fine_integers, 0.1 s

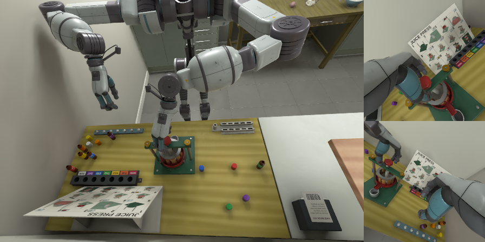R 539 -351 346, -1 0 -100, 100 -2 -1, 40, tips 21 28 153, 34 89 155, 9 88 154. L 706 -108 260, -1 -2 -100, -97 26 0, 60, tips 21 -18 153, 34 -98 155, 9 -98 155. Base. Camera 1045 54 899, -55 -12 -82, -2 99 -13
53857,-35131,34594,-22392,-21978,106,4031,2086,2777,15322,3387,8863,15464,921,8832,15448,70631,-10753,26048,18994,-24798,166,6000,2098,-1776,15332,3399,-9803,15466,892,-9828,15458,0,0,0

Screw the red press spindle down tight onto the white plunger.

53879,-35187,34602,-22388,-21978,80,4054,2101,2775,15327,3438,8841,15421,924,8828,15451,70700,-10932,26047,23955,-20135,96,5930,2097,-1861,15332,3399,-9789,15466,889,-9892,15451,-9,-15,1
